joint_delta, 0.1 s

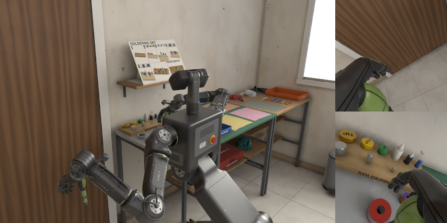R joints 111 70 -107 130 -120 69 -93, 451 -249 70, 10 19 -98, 96 -28 5, 68, tips 15 5 125, 24 88 126, 7 89 125, -10 40 66, -22 39 59. L joints -48 42 94 114 90 -98 -24, 156 569 65, 0 0 -100, -100 0 0, 96, tips 15 12 123, 21 -106 124, 4 -106 125, -13 -107 122, -28 -104 102. Torso joints 262. Base. Camera -716 1004 711, 63 -71 -31, -75 -67 0

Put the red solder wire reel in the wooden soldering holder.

R500499501503501502502499t500500500i500499500m500500500r500500500l500500500 B500500500
